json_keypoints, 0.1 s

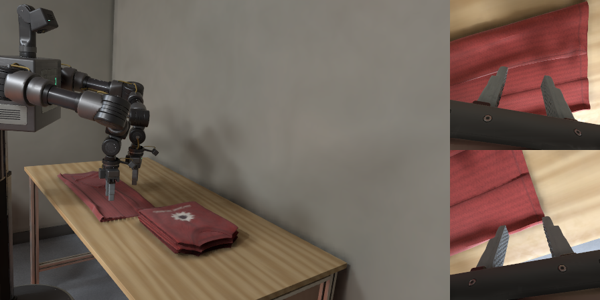R 405 -142 100, 0 0 -100, 34 -94 0, 50. L 491 19 116, 0 0 -100, 0 -100 0, 50. Base. Camera 608 -1689 665, 16 96 -22, 99 -14 10
{"right": {"points": [405.5, -142.2, 219.7, 393.3, -109.6, 99.7, 416.6, -175.2, 99.7]}, "left": {"points": [491.7, 18.5, 236.3, 491.3, -16.0, 116.1, 491.6, 53.7, 116.4]}, "base": [0.0, 0.0, 0.000]}

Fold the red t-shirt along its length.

{"right": {"points": [405.4, -142.3, 219.6, 393.2, -109.7, 99.7, 416.5, -175.4, 99.6]}, "left": {"points": [493.5, 16.9, 236.1, 493.7, -17.6, 116.0, 492.8, 52.1, 116.2]}}
